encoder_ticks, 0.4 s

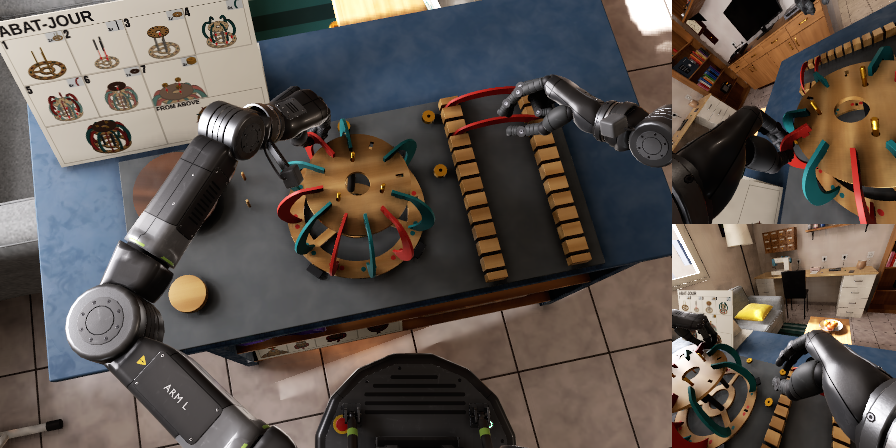R joints 96 46 -105 91 117 -20 26, 563 -79 239, -10 70 -71, 97 24 10, 16, tips 15 31 125, 23 62 125, 6 62 125, -10 40 66, -21 39 59. L joints 77 53 -79 83 100 -49 -25, 568 236 166, 5 -10 -99, -67 74 -11, 0, tips 14 -37 124, 23 -52 126, 6 -52 126, -10 -43 56, -22 -42 51. Torso joints 324. Base. Camera 138 190 1165, 27 1 -96, 0 -100 -1
3140,2567,849,3085,3383,1816,2344,16,15,31,125,23,62,125,6,62,125,-10,40,66,-21,39,59,2930,2651,1147,2994,3187,1492,1761,0,14,-37,124,23,-52,126,6,-52,126,-10,-43,56,-22,-42,51,324,0,0,2048

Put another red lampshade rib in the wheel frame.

3140,2567,849,3085,3383,1816,2344,16,15,31,125,23,62,125,6,62,125,-10,40,66,-22,39,60,2924,2650,1148,2991,3187,1496,1757,0,17,-55,117,21,-42,122,5,-43,121,-10,-44,56,-21,-41,52,324,0,0,2048
